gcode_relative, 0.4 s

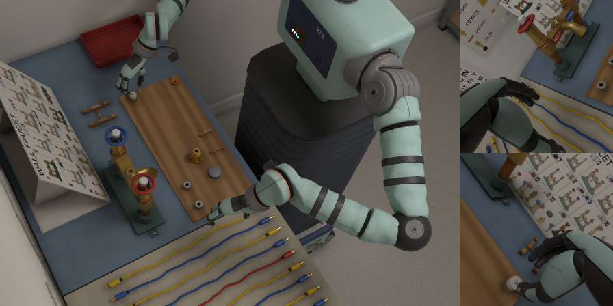R 429 -273 74, 0 0 -100, 98 19 0, 31, tips 13 18 104, 20 61 105, 5 61 105. L 412 238 153, 0 0 -100, -94 33 0, 71, tips 13 2 105, 20 -81 105, 5 -81 105. Base. Camera 813 695 1458, -32 -40 -86, -86 50 9

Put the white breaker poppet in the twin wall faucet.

T1 G91 G1 X-0.9 Y-3.7 Z-19.9 A-0.5 B0.2 C-0.5 S31.0
T2 G91 G1 X0.0 Y0.0 Z0.0 A0.0 B0.0 C0.0 S71.1
